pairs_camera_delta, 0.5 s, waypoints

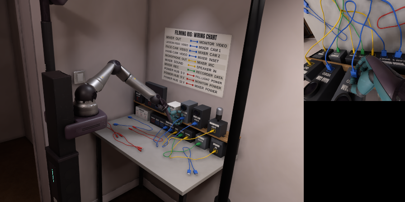R 218 119 1741, 99 10 -2, -9 96 26, 13, tips 18 27 106, 17 67 108, 6 43 72, -10 40 63, -21 39 58. Base. Camera 858, 5 -94 -34

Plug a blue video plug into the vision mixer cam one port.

position x=-46 y=-15 z=-1 rotation rx=+0.1 ry=+0.2 rz=+0.0 grip=+5 thumb thumb_x=-1 thumb_y=-3 thumb_z=+0 index index_x=-1 index_y=+3 index_z=+0 middle middle_x=+0 middle_y=+1 middle_z=+1 ring ring_x=+0 ring_y=+0 ring_z=+5 little little_x=+0 little_y=+0 little_z=+1 | base forward=+0 left=+0 turn_left=+0.0
